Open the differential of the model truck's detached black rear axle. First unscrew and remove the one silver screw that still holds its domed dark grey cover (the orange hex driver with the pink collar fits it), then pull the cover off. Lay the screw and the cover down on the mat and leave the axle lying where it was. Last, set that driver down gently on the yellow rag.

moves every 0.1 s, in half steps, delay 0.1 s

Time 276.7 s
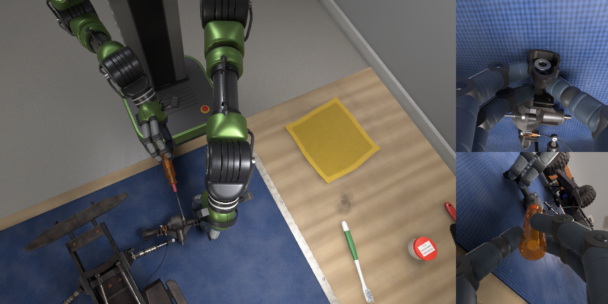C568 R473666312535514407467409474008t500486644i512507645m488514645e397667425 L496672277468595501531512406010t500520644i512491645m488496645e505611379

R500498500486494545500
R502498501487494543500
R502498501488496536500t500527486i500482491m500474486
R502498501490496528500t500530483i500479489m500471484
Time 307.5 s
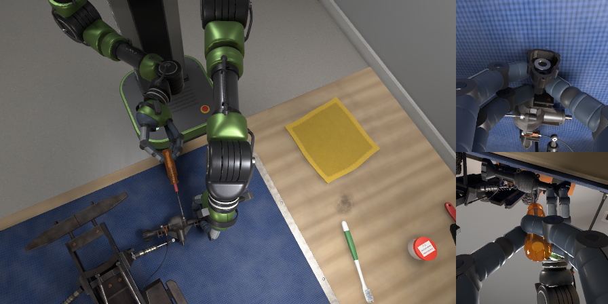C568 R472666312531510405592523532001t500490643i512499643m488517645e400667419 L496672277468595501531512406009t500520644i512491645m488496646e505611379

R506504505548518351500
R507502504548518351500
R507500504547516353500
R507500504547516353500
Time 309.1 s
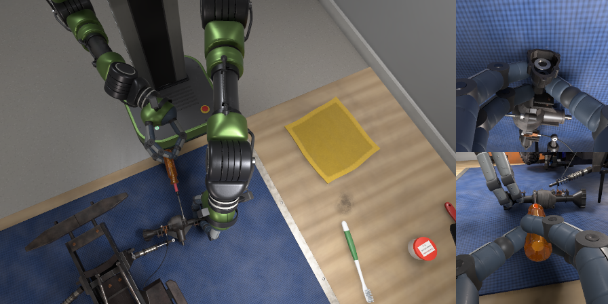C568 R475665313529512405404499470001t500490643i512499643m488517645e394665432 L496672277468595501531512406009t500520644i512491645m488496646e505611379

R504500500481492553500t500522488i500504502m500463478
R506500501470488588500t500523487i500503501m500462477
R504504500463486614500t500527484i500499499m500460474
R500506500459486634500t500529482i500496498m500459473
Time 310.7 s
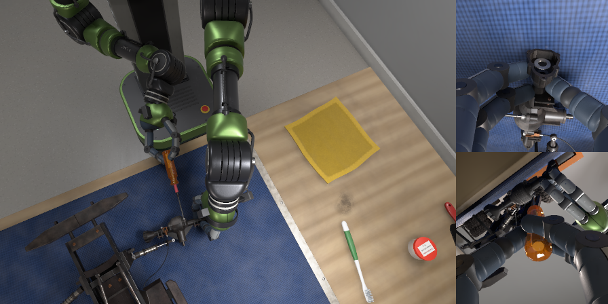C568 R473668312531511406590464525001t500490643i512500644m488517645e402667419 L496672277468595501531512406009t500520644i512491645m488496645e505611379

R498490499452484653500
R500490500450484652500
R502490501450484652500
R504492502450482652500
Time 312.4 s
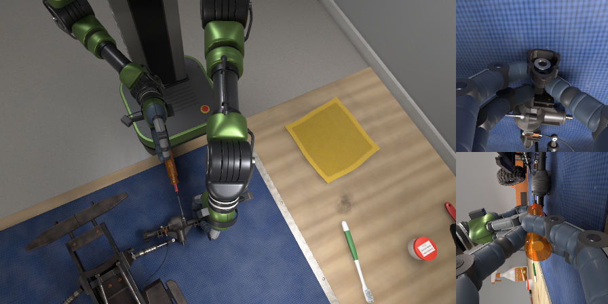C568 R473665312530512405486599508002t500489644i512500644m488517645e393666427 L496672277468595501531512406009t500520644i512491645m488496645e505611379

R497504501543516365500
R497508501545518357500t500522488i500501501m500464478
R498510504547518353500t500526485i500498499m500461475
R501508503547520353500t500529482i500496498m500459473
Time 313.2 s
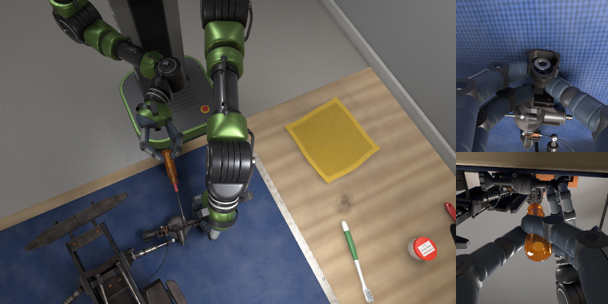C568 R472667312531510405595503531001t500490643i512499643m488517645e401667419 L496672277468595501531512406009t500520644i512491645m488496645e505611379

R506504505547518353500
R506502505548516351500
R509498505548516351500
R507496504548516351500
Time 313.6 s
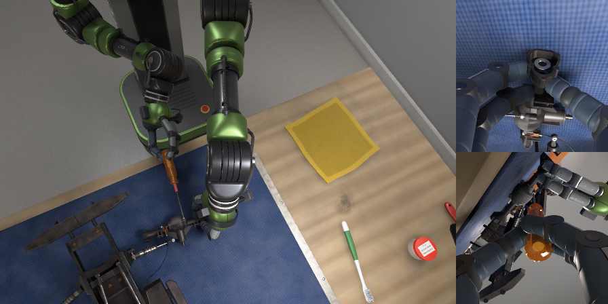C568 R473668312530510405565425512001t500490643i512499643m488517645e401667419 L496672277468595501531512406009t500520644i512491645m488496645e505611379

R507494504548516351500
R506494505545516352500
R506494505546516350500t500526485i500499500m500460475
R504492505546516350500t500526484m500460474
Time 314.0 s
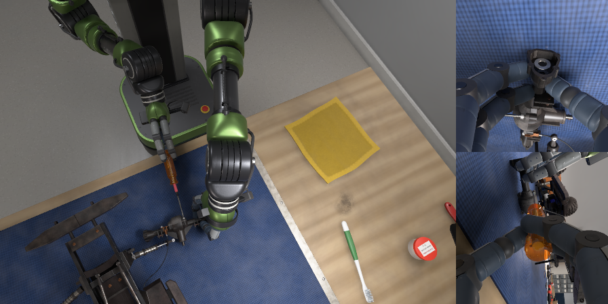C568 R474667313529511405487402485001t500490643i512499643m488517645e398667423 L496672277468595501531512406009t500520644i512491645m488496645e505611379

R501490503546516350500t500528483i500497499m500459473
R499492502542514358500
R497492501538514371500
R496492500534514382500
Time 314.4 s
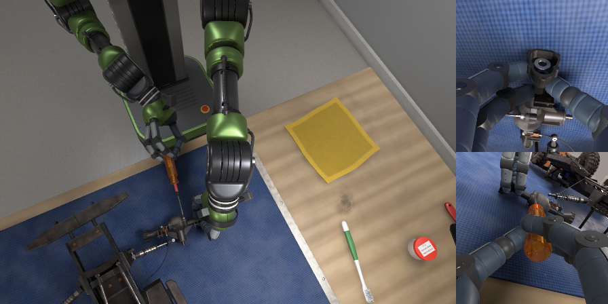C568 R475666313529512405418451469001t500490644i512499644m488517645e395666430 L496672277468595501531512406009t500520644i512491645m488496645e505611379

R496494498525510414500
R497498496514506451500
R501500498498500504500
R504500500483494550500t500523488i500502501m500463477
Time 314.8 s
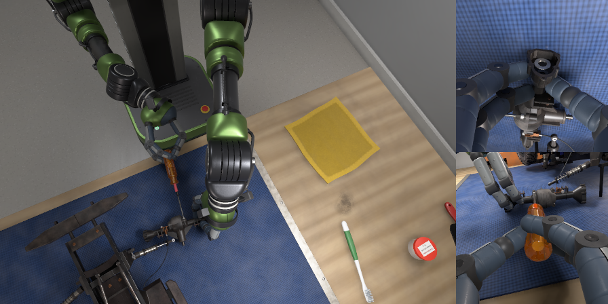C568 R475666312529512405404505471001t500490643i512499644m488517645e394665432 L496672277468595501531512406009t500520644i512491645m488496645e505611379

R504500502472490585500t500521489i500504502m500464478
R502502501465486610500t500525486i500500499m500461476
R500506500461486631500t500528482i500496497m500459473
R498506499457484644500i500496498
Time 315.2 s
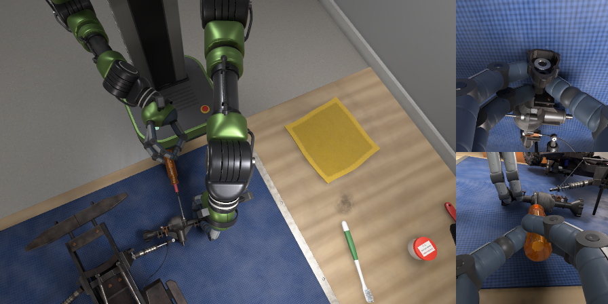C568 R475666313530511405408475469002t500490644i512500644m488517645e394666431 L496672277468595501531512406009t500520644i512491645m488496645e505611379

R494504499454484650500t500528483
R492504498453484651500i500497499m500460474
R494500499453484651500
R494500499455484652500
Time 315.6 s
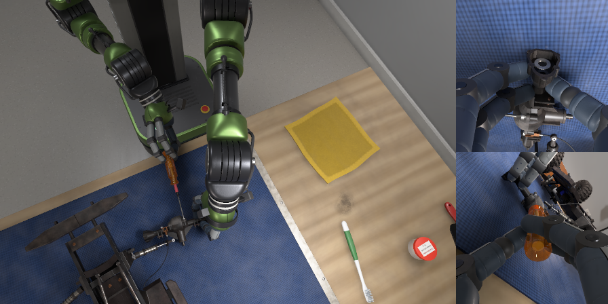C568 R475667312530510405458412477001t500490643i512499643m488517645e397667425 L496672277468595501531512406009t500520644i512491645m488496645e505611379

R494498499455486652500
R494498499455486652500
R494496499453484651500 Lt500467482i500534476m500521487
R496494500453484651500
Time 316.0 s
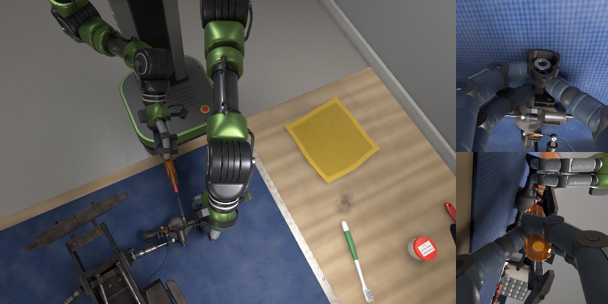C568 R474668312530511405550414506001t500490643i512499644m488517645e401667419 L496672277468595501531512406009t500520644i512491645m488496645e505611379

R496494500453484651500
R497494501453484651500
R497494501453484651500
R500494500453484651500
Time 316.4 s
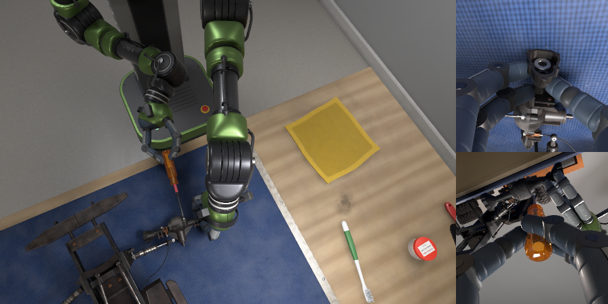C568 R473667312531511405594484529001t500490643i512499644m488517645e402667418 L496672277468595501531512406009t500520644i512491645m488496645e505611379

R500494500453482651500
R502494501453482651500
R504494502453482651500
R505496503452484653500
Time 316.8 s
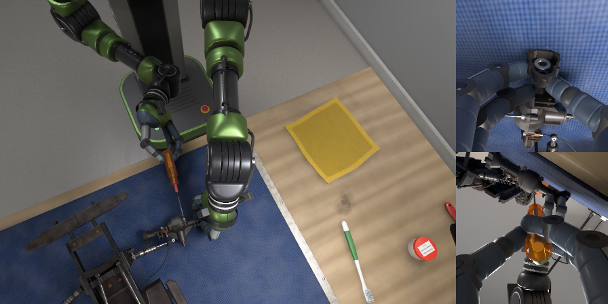C568 R472666311531512406569566530001t500490643i512499643m488517645e398667421 L496672277468595501531512406009t500520644i512491645m488497645e505611379

R505498503455484648500
R502500505465488610500
R499502506
hold
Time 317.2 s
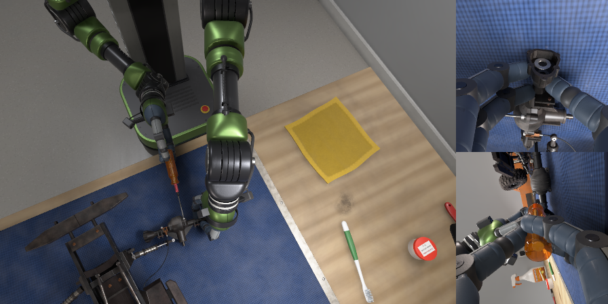C568 R473665312530512405497599512001t500490643i512499643m488517645e394666426 L496672277468595501531512406009t500520644i512491645m488496645e505611379

R500500504497498510500
Rt500526484i500498499
Rt500521489i500503501m500464478
Rt500517492i500505502m500466481
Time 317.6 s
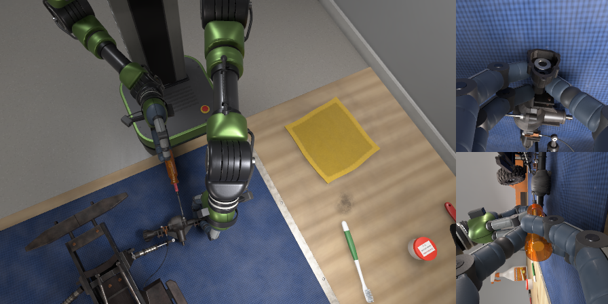C568 R473665312530512405485599508001t500490643i512499643m488517645e393666427 L496672277468595501531512406009t500520644i512491645m488496645e505611379

hold
R499498502507504479500
R499498502521508434500
R496500503534514391500
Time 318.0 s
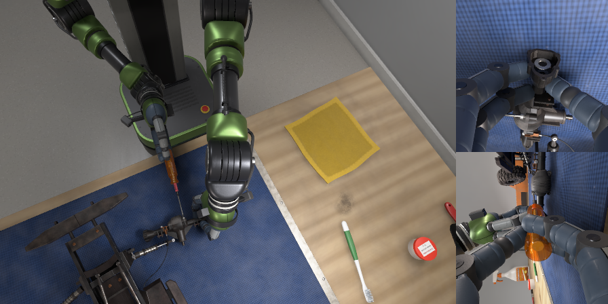C568 R473665312530512405491599510002t500489644i512500644m488517645e393666427 L496672277468595501531512406009t500520644i512491645m488496645e505611379

R496504503541516366500
R496508503545518357500t500522489i500501501m500464478
R499510502547520353500t500525485i500498499m500461475
R501508503548520351500t500528483i500495498m500459473
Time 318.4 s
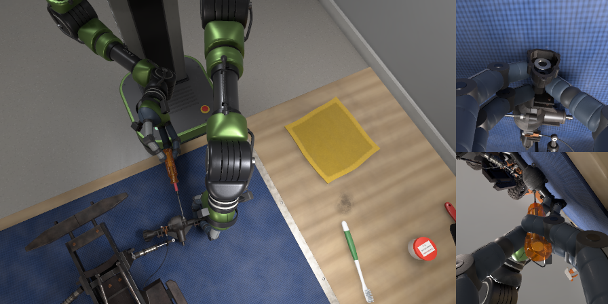C568 R472665312531511406561574528002t500489644i512500644m488517645e396667423 L496672277468595501531512406009t500520644i512491645m488496645e505611379

R503508504550518352500i500496498
R504508505549518354500
R504506505549518354500
R506504505547518353500
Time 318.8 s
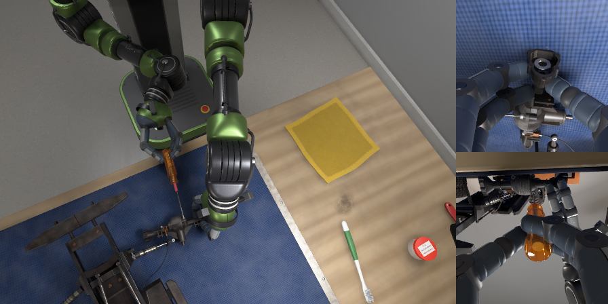C568 R472667312531510405595495530001t500490644i512499643m488517645e401667419 L496672277468595501531512406009t500520644i512491645m488496645e505611379

R506502505547518353500
R506502505548518351500
R507500504548516351500
R507498504548516351500
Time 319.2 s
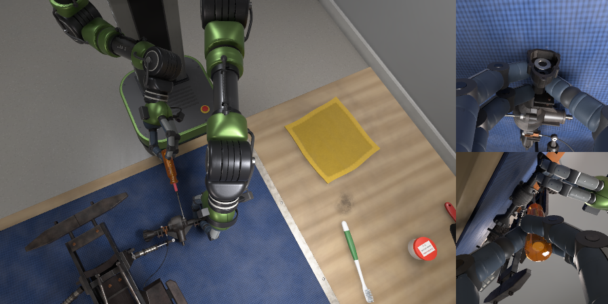C568 R473667313530510405567427513001t500490644i512499643m488517645e401667419 L496672277468595501531512406009t500520644i512491645m488496645e505611379

R507494504546516350500
R506494505546516350500
R506492505545516352500
R504492505545516352500
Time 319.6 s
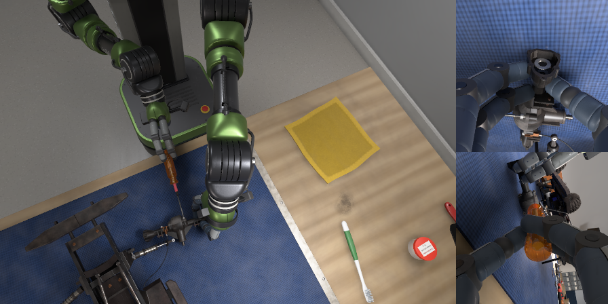C568 R474667313529511405478404483001t500490644i512499643m488517645e398667423 L496672277468595501531512406009t500520644i512491645m488496645e505611379

R501490503546516350500
R499492502542516358500
R497490501538514371500
R497492501533512384500
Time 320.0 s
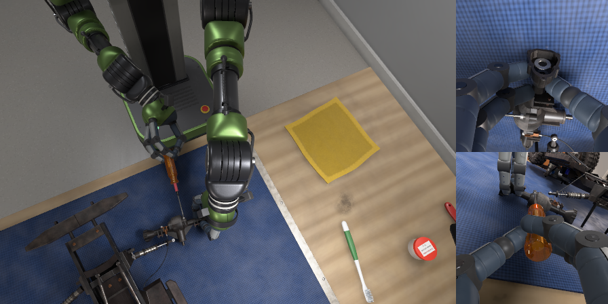C568 R475666313529512405415458469001t500490644i512499643m488517645e395666429 L496672277468595501531512406009t500520644i512491645m488496645e505611379

R496494498526510410500
R496498495516508443500 Lt500467483i500534475m500521488
R499500497502502492500
R503500499485494542500t500523487i500501501m500462477
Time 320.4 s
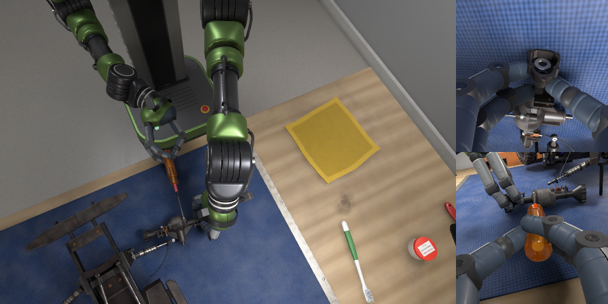C568 R474665313529512405404504471001t500490644i512499643m488517645e394665432 L496672277468595501531512406009t500520644i512491645m488496645e505611379

R505500503475490579500t500518491i500506502m500466480
R504502502467486607500i500505502
R499506502461486626500t500522488i500500499m500463477
R496506500457484640500t500526485i500496498m500461475
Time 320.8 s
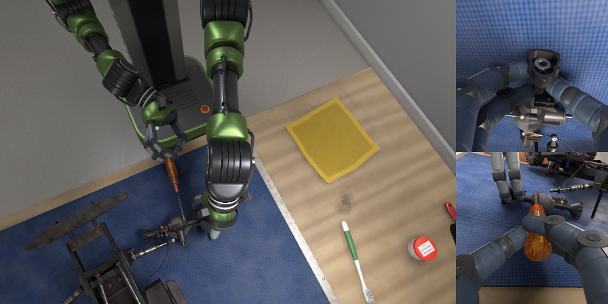C568 R475666313530511405410470468002t500489644i512500644m488517645e394666431 L496672277468595501531512406009t500520644i512491645m488496645e505611379

R496504500455484648500t500528483i500495498m500459474
R494504499454484650500
R494502499454484650500i500496498m500460473
R494502499454484650500
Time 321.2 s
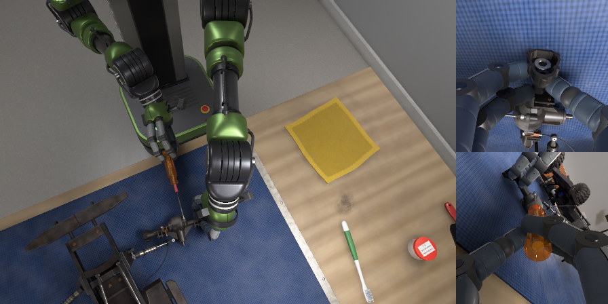C568 R475667313530510405464409479001t500490644i512499643m488517645e397667425 L496672277468595501531512406009t500520644i512491645m488496645e505611379

R496500500454484650500
R496498500455484652500
R497496501455484652500
R497496501455484652500
